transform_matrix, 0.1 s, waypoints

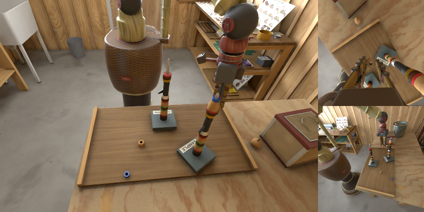R 548 475 214, 2 8 -100, 97 -23 0, 30. Camera 1018 332 622, -72 -10 -69, -18 98 4
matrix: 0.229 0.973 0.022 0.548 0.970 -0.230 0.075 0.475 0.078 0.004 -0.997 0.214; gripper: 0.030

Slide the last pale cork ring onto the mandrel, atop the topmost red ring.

matrix: 0.253 0.967 0.011 0.534 0.965 -0.253 0.061 0.442 0.062 -0.005 -0.998 0.254; gripper: 0.026
